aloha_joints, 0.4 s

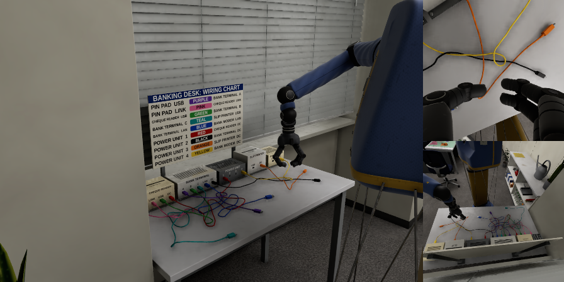R joints 90 76 -119 120 -67 -11 -83, 491 -502 101, -6 2 -100, -82 -57 4, 25, tips 0 -24 159, 15 23 160, -15 23 160. Torso joints 858. Camera 118 1081 721, 44 -85 -29, -89 -45 -2
[1.579, 1.328, -2.082, 2.096, -1.164, -0.192, -1.456, 0.16, 0.000, -0.024, 0.159, 0.015, 0.023, 0.160, -0.015, 0.023, 0.160, 0.858]

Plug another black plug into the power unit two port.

[1.553, 1.463, -2.105, 2.126, -1.158, -0.242, -2.131, 0.17, 0.000, -0.025, 0.159, 0.015, 0.023, 0.160, -0.015, 0.024, 0.160, 0.860]
